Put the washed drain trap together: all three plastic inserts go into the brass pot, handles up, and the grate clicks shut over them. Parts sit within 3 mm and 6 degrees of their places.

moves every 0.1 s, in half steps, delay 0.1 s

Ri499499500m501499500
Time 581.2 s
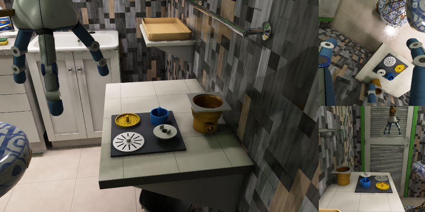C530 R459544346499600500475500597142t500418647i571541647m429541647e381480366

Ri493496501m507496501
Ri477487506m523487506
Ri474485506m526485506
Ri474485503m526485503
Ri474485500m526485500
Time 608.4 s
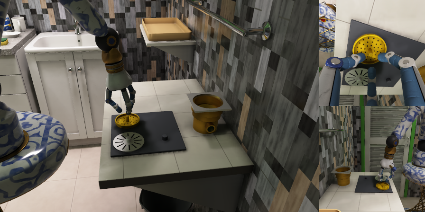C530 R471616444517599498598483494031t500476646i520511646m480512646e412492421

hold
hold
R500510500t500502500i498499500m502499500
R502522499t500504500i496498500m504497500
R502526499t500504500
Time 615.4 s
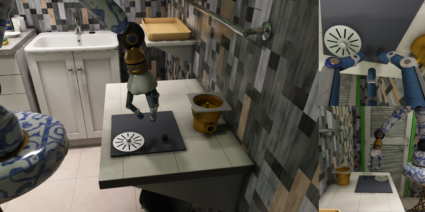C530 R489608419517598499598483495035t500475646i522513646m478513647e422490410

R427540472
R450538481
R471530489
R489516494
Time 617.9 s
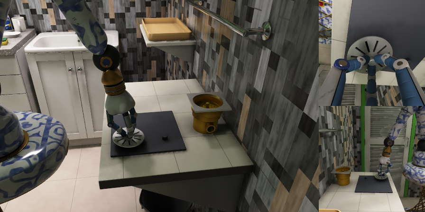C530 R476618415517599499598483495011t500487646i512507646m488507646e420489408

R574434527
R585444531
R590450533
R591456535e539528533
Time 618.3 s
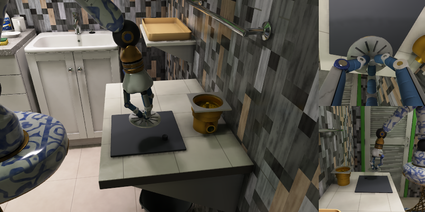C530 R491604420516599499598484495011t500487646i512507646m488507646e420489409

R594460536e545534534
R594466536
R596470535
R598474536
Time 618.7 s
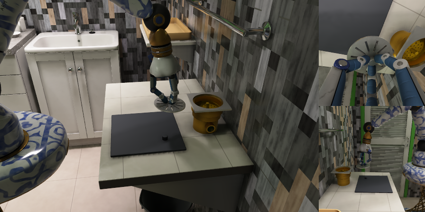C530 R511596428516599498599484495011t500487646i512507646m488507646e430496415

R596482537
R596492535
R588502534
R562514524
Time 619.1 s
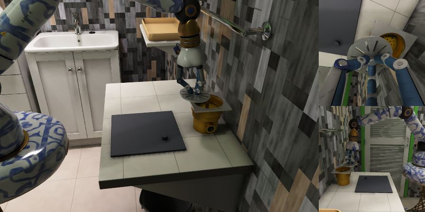C530 R532592436516599498599484494011t500487646i512507646m488507646e445510420

R537520514
R517512508
hold
hold
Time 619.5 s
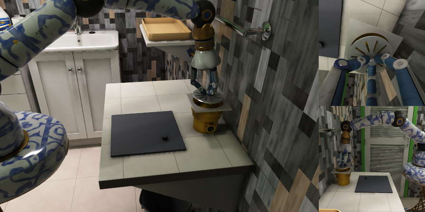C530 R542596440516599498598484495011t500487646i512507646m488507646e454520421

hold
R500502500499500494500
R499506498499500489500
R497510499500500491500
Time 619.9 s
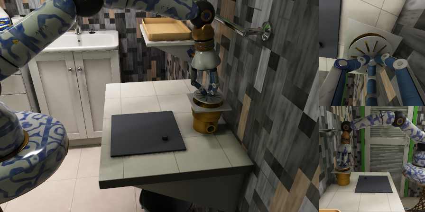C530 R542596440518598498598482495011t500487646i512507646m488507646e453519421

R497514499501500493500
R500516500
R500512500
R500512500
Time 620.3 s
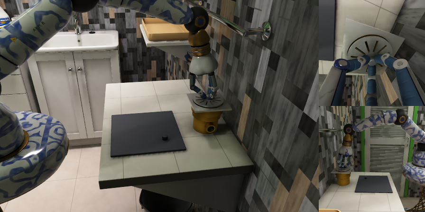C530 R542599440524597499597476494011t500487646i512507646m488507646e451517422

R497514499
R500516500i473486481m525486482
R500522500
R500528500
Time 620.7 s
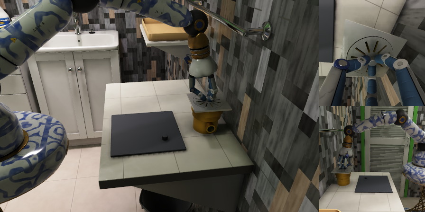C530 R542601440524597499597476494011t500488645i512507646m488507646e451518422

R502534499i474484481m526484481
R503532501499500503500
R504530500
hold
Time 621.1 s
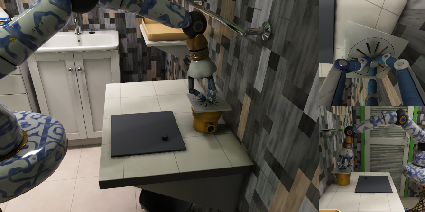C530 R541602440524597499597476495010t500491643i513509647m488509646e451518422

hold
R504518500
R504508500
R504498500
R504492498
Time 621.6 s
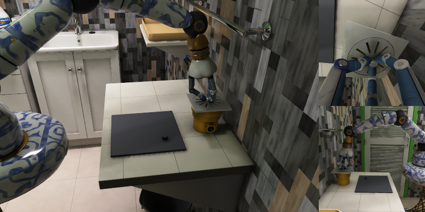C530 R541602440523597499597477495010t500490644i513509647m488508646e451518422

R502492499
Ri474485481m526486482
hold
R500494500
R500496500t500515492i480489488m520490488
R500498500t500505498i493496497m507496497
R500496500t500499500i501500500m499500500
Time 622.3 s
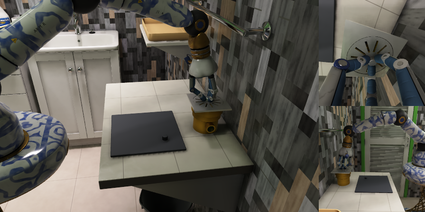C530 R542601440523597498597477495011t500488646i513507647m488507647e451518422

R495480498t500499500i501501500m499500500
R489460494t500499499i501501499m499501499
R470446487t500498499i502501499m498502499
R457444483t500491501i507504500m493505500
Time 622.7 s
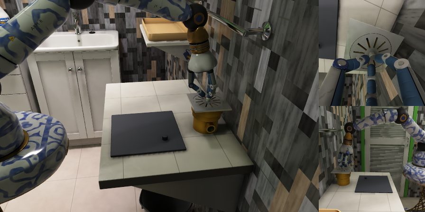C530 R540595439523597499597476495014t500486645i514508647m487507646e449515421

R448444478t500486501i511507500m488507500e447446491
R445446477t500482501i514509500m485509500
R452458482t500481500i516510500m484510500
R467470486t500481500i517510500m483510500
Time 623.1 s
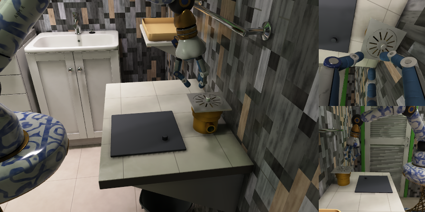C530 R529584434524597499597476495043t500470647i525515646m475514646e438503419

R483486492t500481500i517510500m483510500
R495496498i513507500m487507500
R500500500
hold
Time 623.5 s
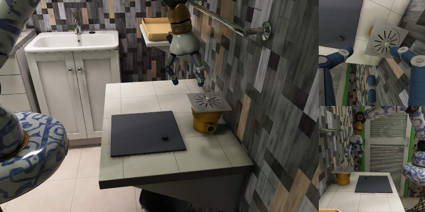C530 R526581433523597499597477495084t500449647i543525647m457525646e434499417

hold
hold
hold
hold
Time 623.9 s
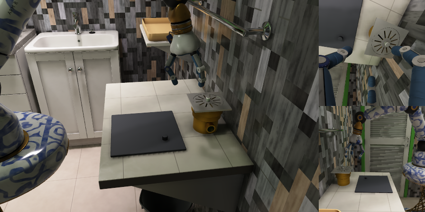C530 R526581433523597499597477495088t500448647i545526647m455526646e434500417

hold
hold
hold
hold
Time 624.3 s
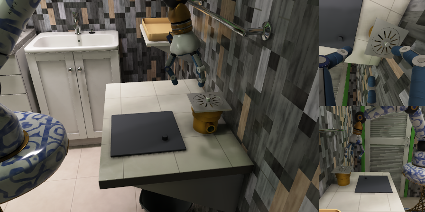C530 R526581433523597499597477495088t500448647i545526647m455526646e434500417

done
